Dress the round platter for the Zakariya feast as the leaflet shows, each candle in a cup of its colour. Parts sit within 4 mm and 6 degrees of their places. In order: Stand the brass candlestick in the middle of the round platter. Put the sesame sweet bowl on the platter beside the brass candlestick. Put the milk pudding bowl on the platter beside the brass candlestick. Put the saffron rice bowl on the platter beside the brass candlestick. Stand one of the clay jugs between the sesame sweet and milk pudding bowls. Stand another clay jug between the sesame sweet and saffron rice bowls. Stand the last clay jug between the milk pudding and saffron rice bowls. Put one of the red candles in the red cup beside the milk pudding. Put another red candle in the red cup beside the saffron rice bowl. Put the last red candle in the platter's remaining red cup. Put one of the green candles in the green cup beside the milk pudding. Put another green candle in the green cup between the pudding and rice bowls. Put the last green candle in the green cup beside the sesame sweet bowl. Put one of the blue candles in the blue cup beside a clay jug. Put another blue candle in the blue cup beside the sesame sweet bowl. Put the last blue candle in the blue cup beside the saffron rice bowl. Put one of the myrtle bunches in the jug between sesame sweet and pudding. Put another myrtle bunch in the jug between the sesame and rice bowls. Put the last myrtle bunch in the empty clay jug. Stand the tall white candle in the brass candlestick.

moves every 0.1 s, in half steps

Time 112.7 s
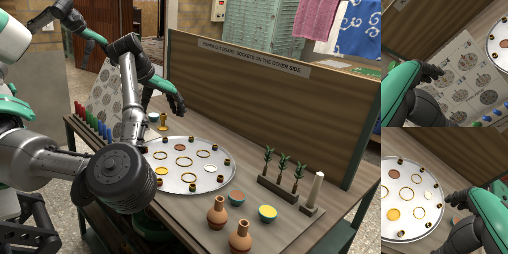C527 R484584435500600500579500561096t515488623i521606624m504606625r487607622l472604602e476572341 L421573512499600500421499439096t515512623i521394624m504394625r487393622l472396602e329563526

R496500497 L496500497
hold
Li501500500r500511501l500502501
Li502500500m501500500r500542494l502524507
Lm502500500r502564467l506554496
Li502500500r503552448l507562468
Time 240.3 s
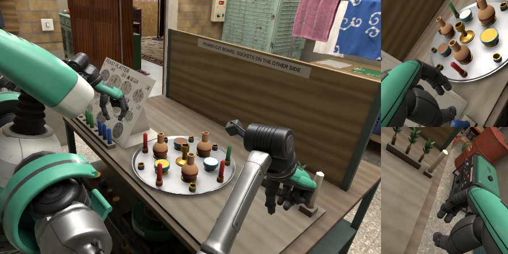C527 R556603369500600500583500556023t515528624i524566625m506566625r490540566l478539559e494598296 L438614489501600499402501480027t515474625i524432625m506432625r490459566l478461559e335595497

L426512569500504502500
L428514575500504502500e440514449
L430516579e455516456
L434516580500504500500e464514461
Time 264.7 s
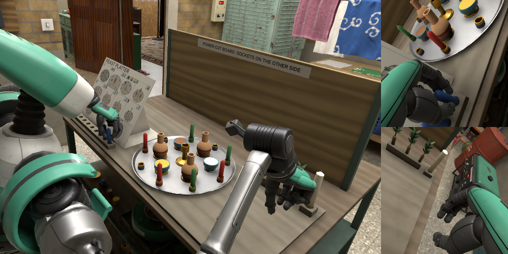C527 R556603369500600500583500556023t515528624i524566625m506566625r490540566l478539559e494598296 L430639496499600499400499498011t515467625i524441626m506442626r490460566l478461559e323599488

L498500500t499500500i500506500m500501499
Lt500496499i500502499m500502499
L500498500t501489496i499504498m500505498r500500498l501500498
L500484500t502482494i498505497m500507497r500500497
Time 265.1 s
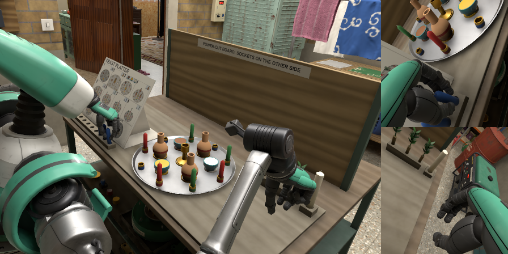C527 R556603369500600500583500556023t515528624i524566625m506566625r490540566l478539559e494598296 L429639496499600499400499498008t515466624i524442625m506444626r490460565l479461558e323599488

L500468500t502487496i499505498m500506497l501500497
L502450498i499506498m500506497r500500497
L509438497i499507498r500500497l501500498
L519434497500498500500t501488496l501500498
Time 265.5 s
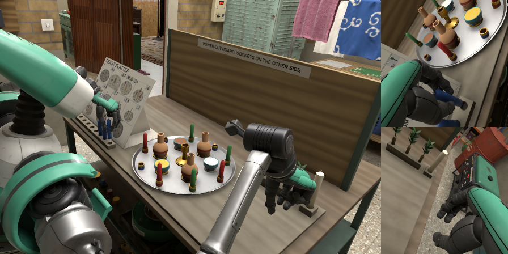C527 R556602369500600500583500556023t515528624i524566625m506566625r490540566l478539559e494598296 L431628496499600499400499498007t516465624i524442625m506444625r490460561l479460556e325598489

L529436497m499507497r500500497l500500498
L541442495500498500500t501487496l500500498
L554452491i498507497r500499497l500500498
L567460489500498500500i498508497l500499498
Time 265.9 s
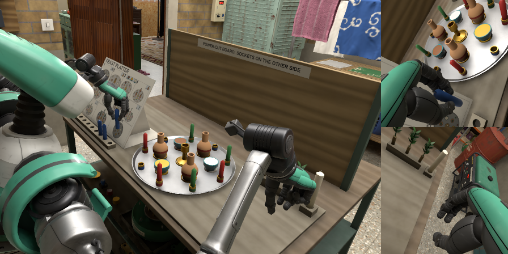C527 R556603369500600500583500556023t515528624i524566625m506566625r490540566l478539559e494598296 L441616494499600499400499496007t516465624i524442625m506445625r490460558l479460553e336596498

L579466489l500499498
L591476487500498500500e593476540
L598484484500496498500t501486495r500499499l500499499e598474531
L602488483502496498500t501484495i498509497
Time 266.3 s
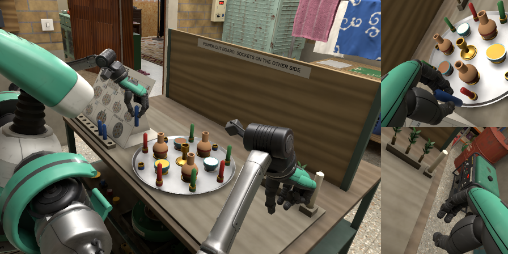C527 R556602369500600500583500556023t515528624i524566625m506566625r490540566l478539559e494598296 L458611492499600498400499494007t516465624i524442625m506445625r490459557l478459552e356591506

L604494485502496498500m500507497r500499499l500499499
L604494487500496498500r500499499
L603494489500496498500i498510496r499498499
L605496493500496498500
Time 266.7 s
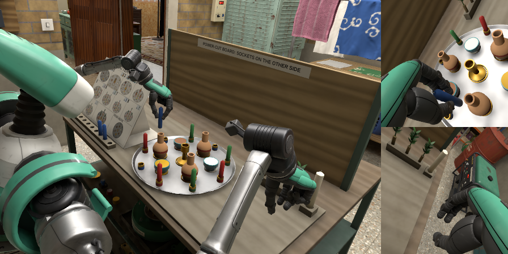C527 R556603369500600500583500556023t515528624i524566625m506566625r490540566l478539559e494598296 L483610488499600499400499491006t515465624i524442625m506445625r490457556l478458551e379588508

L604496499500496498500e596482484
L604494507502496498500
L603492513502496498500
L602496521
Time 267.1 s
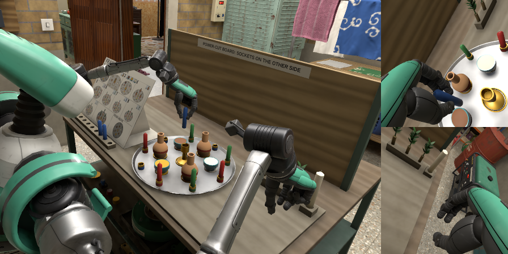C527 R556603369500600500583500556023t515528624i524566625m506566625r490540566l478539559e494598296 L506608490498600499401498489006t515465624i524442625m506445625r489457556l478458551e400585503

L600498531500496498500
L597500541
L590504544
L578516540503498496500
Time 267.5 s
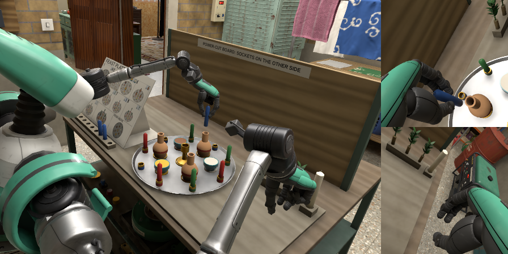C527 R556603369500600500583500556023t515528624i524566625m506566625r490540566l478539559e494598296 L526609497498600498401498487006t515465624i524442625m506445625r489457556l478458551e420584491

L565532535
L548548528
L531556521502498498500
L516550515
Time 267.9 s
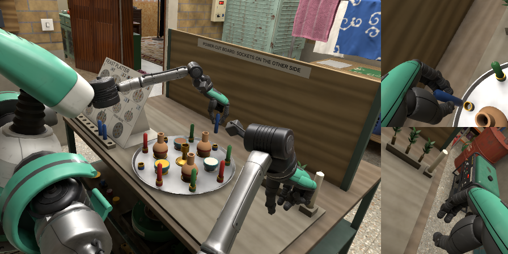C527 R556603369500600500583500556023t515528624i524566625m506566625r490540566l478539559e494598296 L536619502499600499401499486006t515465624i524442625m506445625r489457556l478458551e432587480

L507536509
L502520502
hold
hold
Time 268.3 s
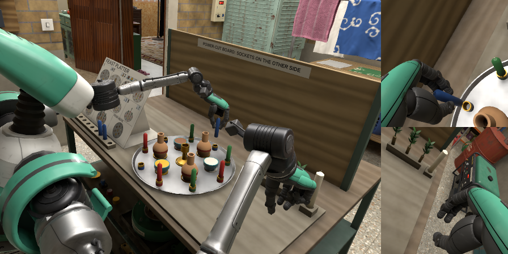C527 R556603369500600500583500556023t515528624i524566625m506566625r490540566l478539559e494598296 L536623502500600500401499486006t515465624i524442625m506445625r489457556l478458551e432590480

hold
L499520504500498498500
L501538506e489514514
L501544506
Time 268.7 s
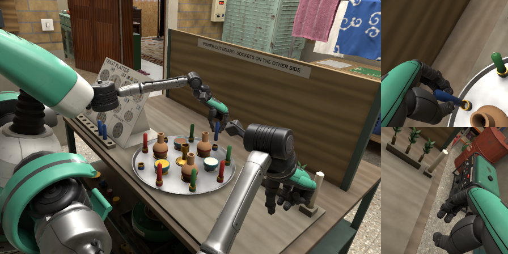C527 R556603369500600500583500556023t515528624i524566625m506566625r490540566l478539559e494598296 L536629503500600500401500485006t515465624i524442625m506445625r489457556l478458551e431592482

L500534502
L500524500
L500514502
L500510500
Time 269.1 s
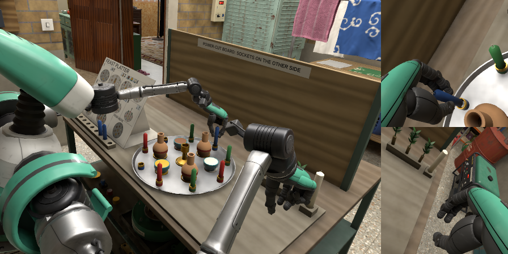C527 R556603369500600500583500556023t515528624i524566625m506566625r490540566l478539559e494598296 L536634503500600500401500485006t515465624i524442625m506445625r489457556l478458551e431594483

L498514500
L498520500
L500524500
L500518500
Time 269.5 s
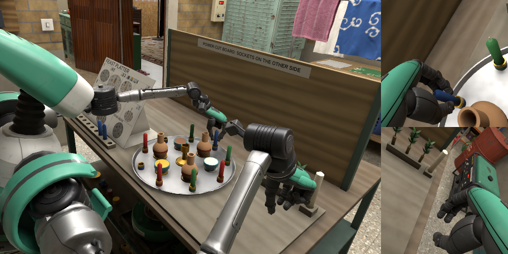C527 R556603369500600500583500556023t515528624i524566625m506566625r490540566l478539559e494598296 L536638503500600500401500485006t515465624i524442625m506445625r489457556l478458551e430596484

L500508500
hold
hold
Lt501488496i499507498m500505498
Lt500496499i500503499m500502499
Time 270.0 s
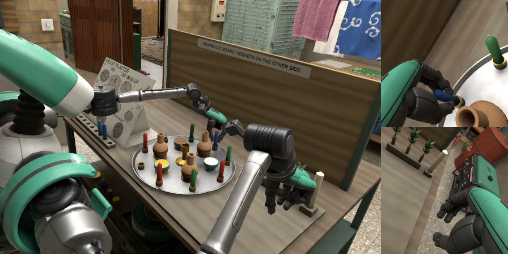C527 R556603369500600500583500556023t515528624i524566625m506566625r490540566l478539559e494598296 L536639503500600500401500485007t515465624i524442625m506444625r489457556l478458551e430597484

L500500500500498500500t500501500i500499500m500499500
Lt500501500m500499500
Lt500502500i499498500m500498500
L498496500t500502500i500498500m500497500
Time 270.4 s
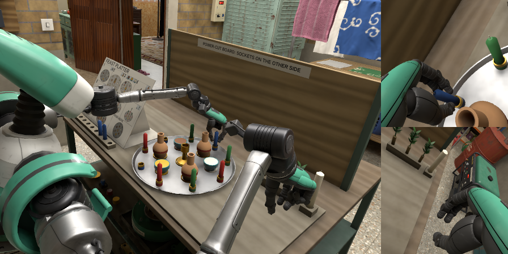C527 R556603369500600500583500556023t515528624i524566625m506566625r490540566l478539559e494598296 L536639503500600500401500484011t515467624i524440626m506443626r489457556l478458551e430597484

L498484500500502500500t500506500i500494500m500492500r500501501l500501501
L500466500t500507500i500492500m500490500r500501502
L500452498t500504500i500495500m500493500r500502506l501502505
L498446498500502500500t500501500i500499500m500498500r500501504l501501504
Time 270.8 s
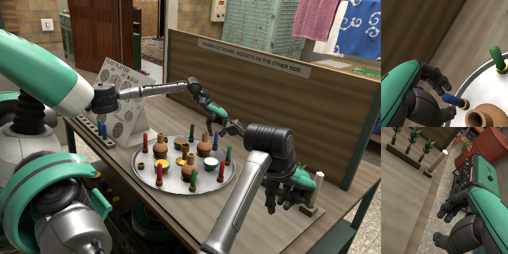C527 R556603369500600500583500556023t515528624i524566625m506566625r490540566l478539559e494598296 L536631503500600500401500485025t515473624i524433626m506433626r490459559l478460554e431594483

L494444499t500501500i500499500m500498500r501503504l501501506
L486444498500502500500r500501505
L465454494l501501504e457480539
L439466490500502500500l500500502e426486567
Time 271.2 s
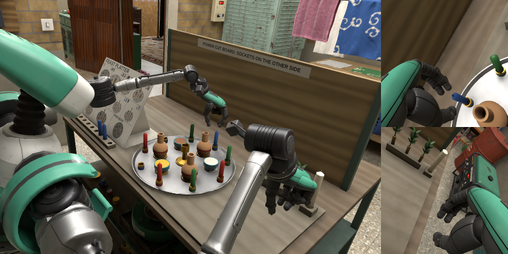C527 R557603369500600500583500556023t515528624i524566625m506566625r490540566l478539559e494598296 L531621502501600500401501486027t515474624i524432626m506432626r490460565l479461559e427589486

L413480485498504500500
L400488481r500500501
L394492480500504502500
L394496478500504502500
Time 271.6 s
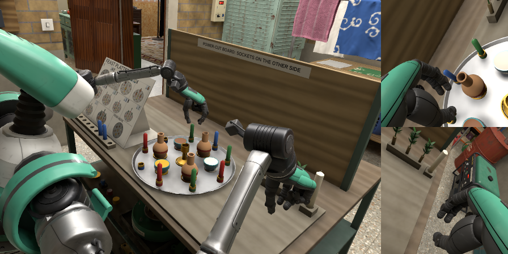C527 R556603369500600500583500556023t515528624i524566625m506566625r490540566l478539559e494598296 L513618499501600500401501489027t515474624i524432626m506432626r490460566l478461560e406589501

L396496478498506502500e401504536
L396496480498506502500e404500526
L396496480498506502500
L394496482498506502500
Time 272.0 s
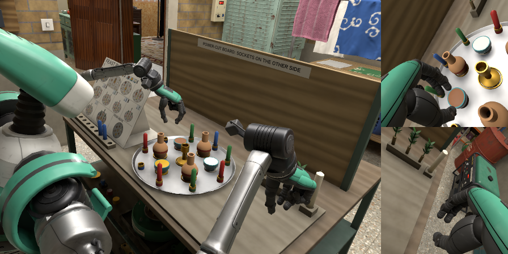C527 R556602369500600500583500556023t515528624i524566625m506566625r490540566l478539559e494598296 L491617495501600500400501492027t515474624i524432626m506432626r490460566l478461560e385590508

L393498486499506504500
L394496490499506504500
L395496494498506502500
L394496500498506502500
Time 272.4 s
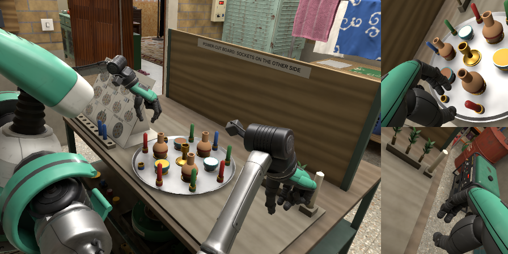C527 R556603369500600500583500556023t515528624i524566625m506566625r490540566l478539559e494598296 L465616493501600500400501497027t515474624i524432626m506432626r490460566l478461560e364593508

L393496508
L396496517500504502500
L396496525500506502500
L399496532
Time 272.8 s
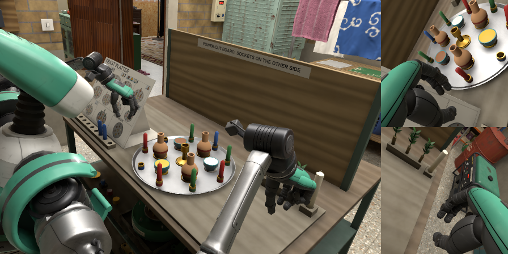C527 R556603369500600500583500556023t515528624i524566625m506566625r490540566l478539559e494598296 L443615497500600500400500500027t515474624i524432626m506432626r490460566l478461560e342595501

L403504534498504502500
L411516534
L428528528500504502500e441510454
L448536522e460512463
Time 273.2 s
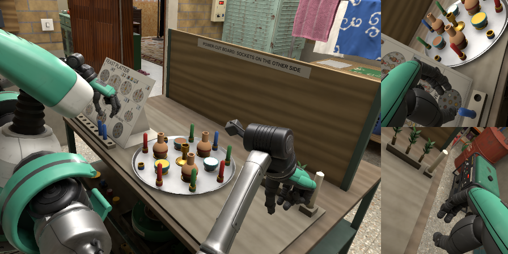C527 R556603369500600500583500556023t515528624i524566625m506566625r490540566l478539559e494598296 L425619503500600499400500503027t515474624i524432626m506432626r490460566l478461560e325597490

L471538513
L487532506
L496520501
hold
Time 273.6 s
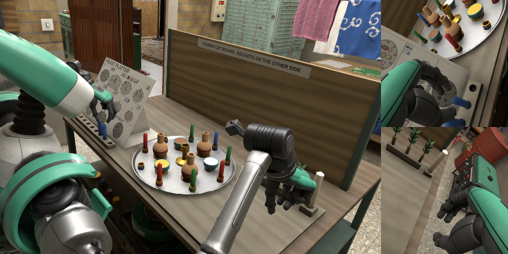C527 R556602369500600500583500556023t515528624i524566625m506566625r490540566l478539559e494598296 L423625505500600499400500503027t515474624i524432626m506432626r490460566l478461560e321598486

hold
hold
L500508498
L501520496
L500532498
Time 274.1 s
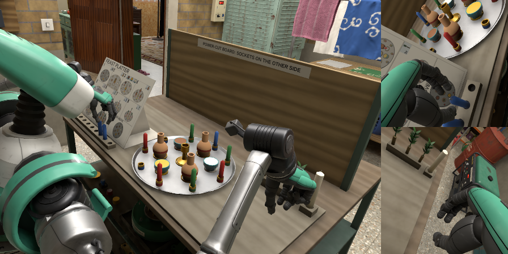C527 R556603369500600500583500556023t515528624i524566625m506566625r490540566l478539559e494598296 L423627504500600499400500503027t515474624i524432626m506432626r490460566l478461560e321598485

L500540498t500497500i500503500m501503500
L500542498t500495500i500506500m501505500
L500540498t500495500m500506500
L500532500t500495500i500506500m500506500
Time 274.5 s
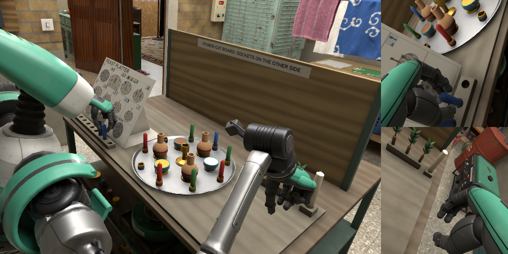C527 R556603369500600500583500556023t515528624i524566625m506566625r490540566l478539559e494598296 L423636504500600499400500503019t515470624i524437626m507436626r490460566l478461560e319598484

L500524500t500496500i500506500m500506500
L500512500t500496500i500506500m500506500
Lt500496500i500506500m500506500
Lt500499499i500502499m500501499
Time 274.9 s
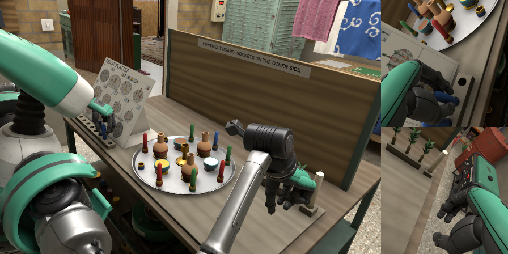C527 R556603369500600500583500556023t515528624i524566625m506566625r490540566l478539559e494598296 L423639504500600499400500503010t515467625i524443626m506442626r490460566l478461560e319598483

Lt500492497i499503498m500503498r500500499l501500499
L500498500t501485494i498506497m499505496r500500497l501500497
L500484500500498500500t502482494i498508497m499508496
L500466500500496500500r500500497
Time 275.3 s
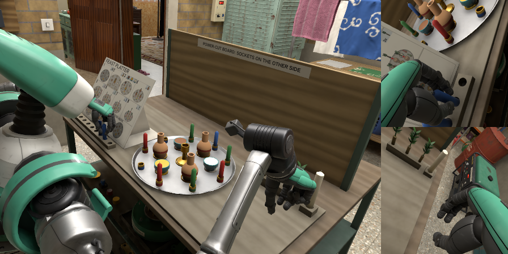C527 R556603369500600500583500556023t515528624i524566625m506566625r490540566l478539559e494598296 L423638504500600499400500502008t515465624i524443625m506442625r490460564l479461557e319598483

L500448498500490500500r500500497l501500498
L505432497500482500500l501499498
L513420492500476500500t501485495r500500497l501499498
L523420486500472500500i498509497r500499497l500500498
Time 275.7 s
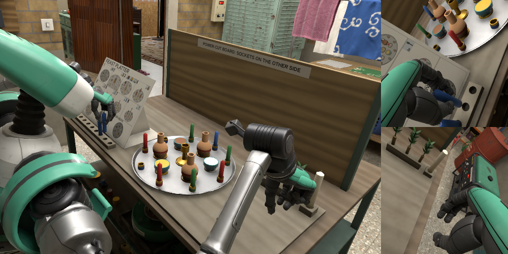C527 R556602369500600500583500556023t515528624i524566625m506566625r490540566l478539559e494598296 L424624503500600499400500490007t515465624i524443625m506442625r490460561l479460555e321598486

L534432477500472500500
L545450471500470500500r500499497l500500498
L555470465500468500500
L559486463500466500500
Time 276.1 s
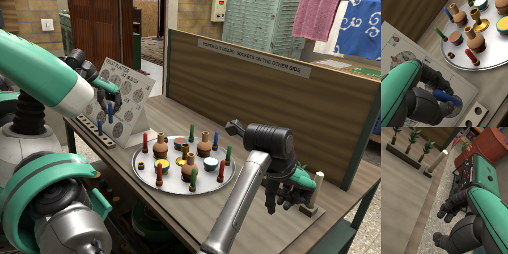C527 R556603369500600500583500556023t515528624i524566625m506566625r490540566l478539559e494598296 L432613498500600499404499471007t515465624i524443625m506442625r490459558l479460553e332596495

L562496468500466500500r500499499l500499499e581486550
L565498475500464500500e583482547
L564498482500464500500
L564500491500464500500r499499499l500499499
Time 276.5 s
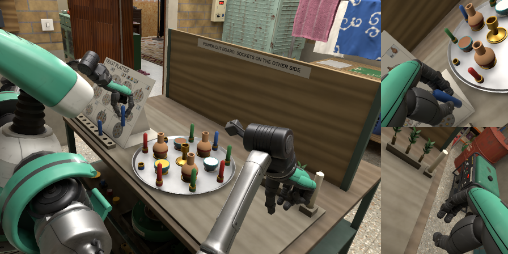C527 R556603369500600500583500556023t515528624i524566625m506566625r490540566l478539559e494598296 L447612492499600499417499444007t515465624i524443625m506442625r490459557l478459552e350592505

L565498497500464498500
L565500501500464498500
L564500507500464500500
L565498511500464500500
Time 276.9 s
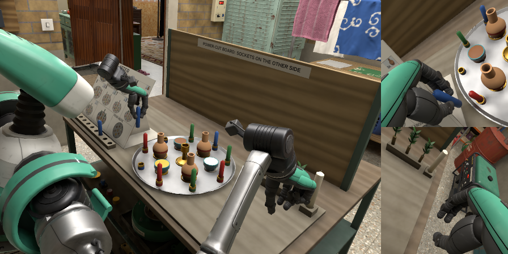C527 R556603369500600500583500556023t515528624i524566625m506566625r490540566l478539559e494598296 L461613492499600499435499424007t515465624i524443625m506442625r490458556l478458551e371589508

L568498516500464500500
L570500520500464500500e585482490
L575502527502464500500e584480484
L576504531502466498500e583486479
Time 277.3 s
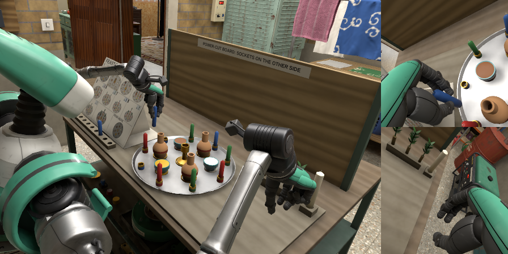C527 R556602369500600500583500556023t515528624i524566625m506566625r490540566l478539559e494598296 L477613496499600499458498409007t515465624i524443625m506442625r490458556l478458551e390586506

L562512539500472498500e564496482
L541518545500476498500
L512528551500478498500
L492536549502482500500
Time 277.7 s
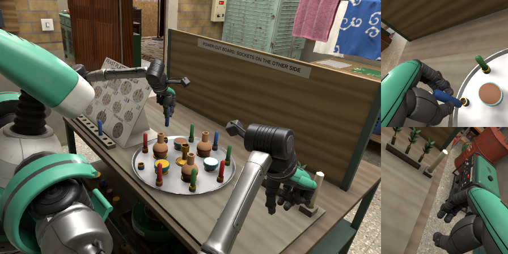C527 R556603369500600500583500556023t515528624i524566625m506566625r490540566l478539559e494598296 L486617505499600499476499403007t515465624i524443625m506442625r490458556l478458551e400586504

L486538536500486500500
L491530519500490498500
L495518507
hold
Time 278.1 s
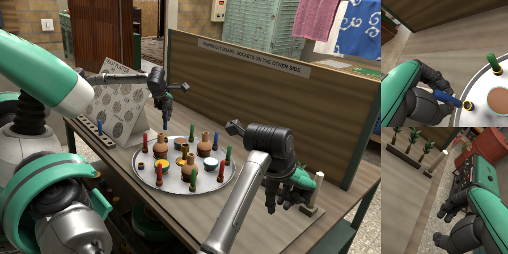C527 R556603369500600500583500556023t515528624i524566625m506566625r490540566l478539559e494598296 L484623511500600499484499401007t515465624i524443625m506442625r490458556l478458551e398589505

hold
L500498500
L500502500
L500518500504500499500
L500534500507500497500
